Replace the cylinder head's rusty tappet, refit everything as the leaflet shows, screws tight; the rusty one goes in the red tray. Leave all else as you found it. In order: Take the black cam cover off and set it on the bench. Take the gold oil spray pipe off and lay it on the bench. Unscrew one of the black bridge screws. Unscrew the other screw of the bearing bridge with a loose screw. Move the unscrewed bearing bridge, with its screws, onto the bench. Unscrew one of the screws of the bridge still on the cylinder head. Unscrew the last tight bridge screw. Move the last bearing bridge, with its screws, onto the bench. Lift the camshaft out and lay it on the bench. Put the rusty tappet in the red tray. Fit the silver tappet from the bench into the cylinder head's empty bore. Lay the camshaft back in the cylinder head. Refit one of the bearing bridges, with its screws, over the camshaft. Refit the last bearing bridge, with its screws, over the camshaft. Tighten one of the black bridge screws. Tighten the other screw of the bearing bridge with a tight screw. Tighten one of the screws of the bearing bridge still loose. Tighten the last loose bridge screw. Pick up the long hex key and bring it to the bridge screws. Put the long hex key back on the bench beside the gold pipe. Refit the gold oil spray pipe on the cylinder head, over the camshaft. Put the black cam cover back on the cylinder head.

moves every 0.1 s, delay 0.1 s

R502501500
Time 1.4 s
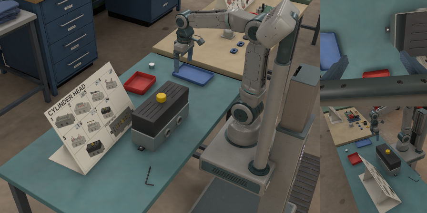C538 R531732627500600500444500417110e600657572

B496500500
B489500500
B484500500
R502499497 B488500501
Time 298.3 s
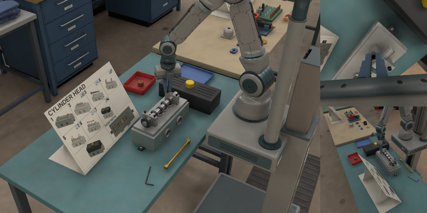C538 R512748599500600500600500509009e575625589

R502501499500559500500
R502501499499559500500
R502501499499559500500
R502501500500558500500
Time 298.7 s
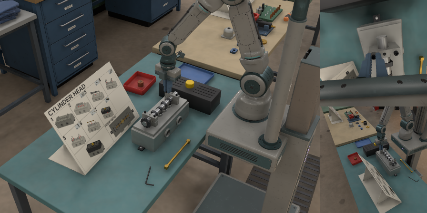C538 R512748599500600500569500428009e573625584

R502501500500558500500
R501501500500559500500
R501501500500559500500
R501501500500559500500
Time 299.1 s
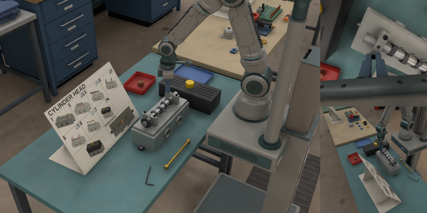C538 R512748599500600500487500401009e572624581

R501501500500559501500
R501501500500558501500
R502501500500558500500
R502501500500559500500
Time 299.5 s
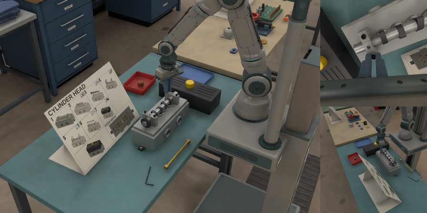C538 R512748599500600500415500447009e571625577

R502501500500559500500
R502501500500559500500
R502501500500559500500
R502501500500559500500
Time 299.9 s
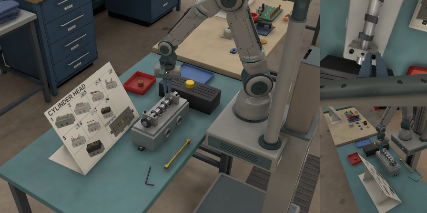C538 R512748599500600500406500533009e569625573

R502501500500558500500
R502501500500558500500
R502501500500555500500
R502501500500534500500
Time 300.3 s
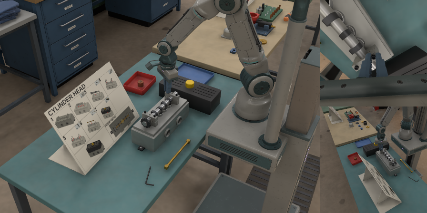C538 R512748599500600500466500594009e567625569

R502501499500512500500
hold
hold
R502501500500475500514
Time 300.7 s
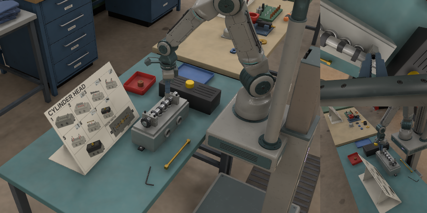C538 R512748599500600500497500600008e567626567

R502501500500450500500
R502500500500441501500
R502500501499441500500
R502499501500441500500
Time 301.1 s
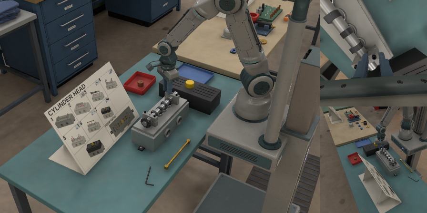C538 R512748599500600500442500581022e568625570

R501499501500441500500
R501499500500441500500
R501499500500441500500
R501500500500441500500
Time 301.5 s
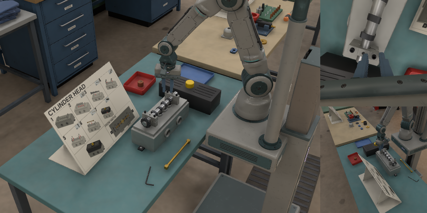C538 R512748599500600500400500506022e570625574

R502501501499442500500
R502502501499442500500
R502502501500445500500
R502501500500466500500
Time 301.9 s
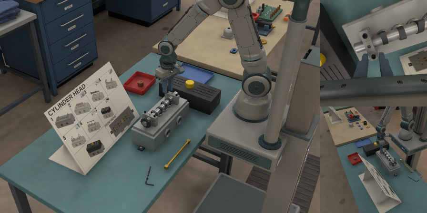C538 R512748599500600500433500426022e571624579

R501501500500488500500
R501501500
hold
R502500500500505501478
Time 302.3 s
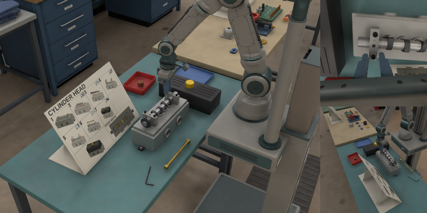C538 R512748599500600500459500409022e571625580

R502500500500525501500
R502500500500547500500
R502500500500557500500
R502500500500556500500
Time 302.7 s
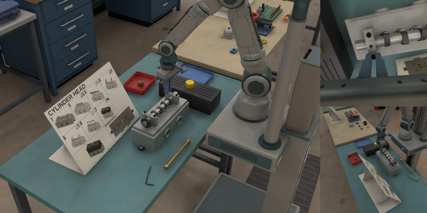C538 R512748599500600500429500430009e571624578

R501500500499542500500
R501501501500528500500
R502501501500521500500
R502501500500497500500
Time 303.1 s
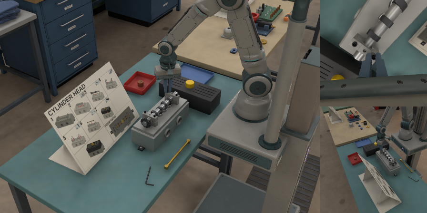C538 R512748599500600500401500487008e570625576

hold
hold
hold
hold
R502501500500500500514
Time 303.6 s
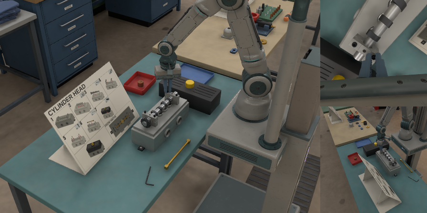C538 R512748599500600500401500485008e570625576

R502500500
hold
R501500501
hold
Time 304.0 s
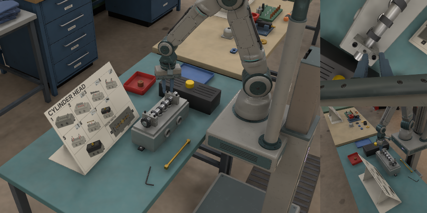C538 R512748599500600500401500485022e570625576

hold
hold
R501494500500493500500
R501488499500484500500
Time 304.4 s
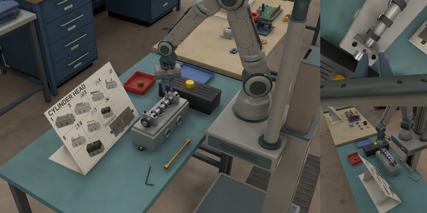C538 R512748599501600500401501484022e570625576

R500486496500474501500
R497488493500464501500
R494490490499455500500
R492491487500450500500
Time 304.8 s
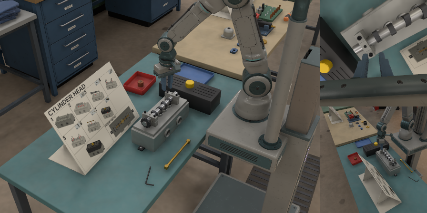C538 R511742597500600500419500442022e575623576

R491492485500448500500
R490494483500447500500
R490496483500446500500
R490497483500446500500
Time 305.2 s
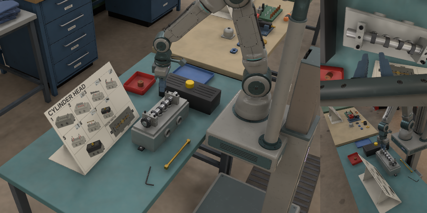C538 R506739590500600500485500401022e575623576

R491498483500447500500
R490499483499447500500
R490499483499447501500
R490499483500447501500
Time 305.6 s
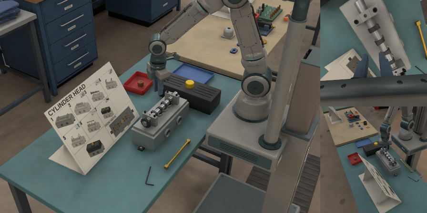C538 R501738582501600500561499421022e573624577

R490499483500446501500
R490500482500446500500
R490501483500447500500
R490501483500447501500
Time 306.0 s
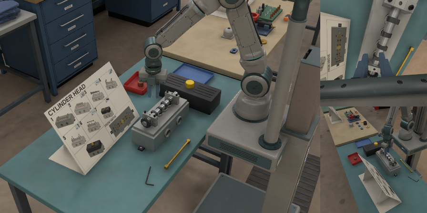C538 R496738574500600500600500491022e569625579

R490502483500447501500
R490503483500447500500
R491505484500448500500
R492507485499450501500
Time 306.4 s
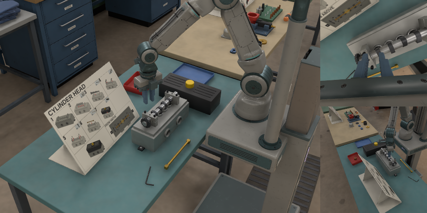C538 R490739567500600500576500565022e564628582

R494508488499456501500e478513509
R496509492500462501500
R498510495500470500500
R500508498500479500500
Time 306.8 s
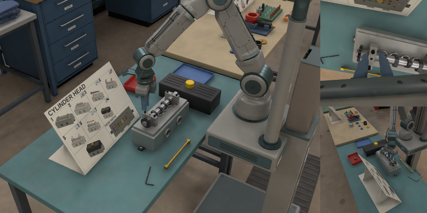C538 R487742562500600500522500598022e559631586

R501504500500489501500
hold
hold
hold
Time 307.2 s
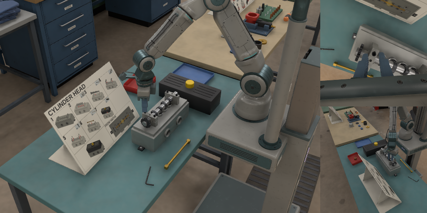C538 R487744562500600500507500600022e557633588

R501505501
R501510502500500500500
R501510501
R502506501
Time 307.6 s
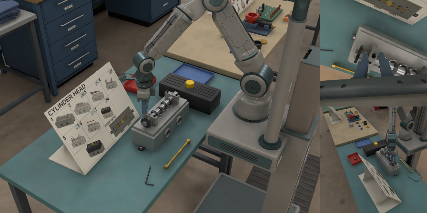C538 R487747562500600500507500600022e556634588

R502503501
hold
hold
hold
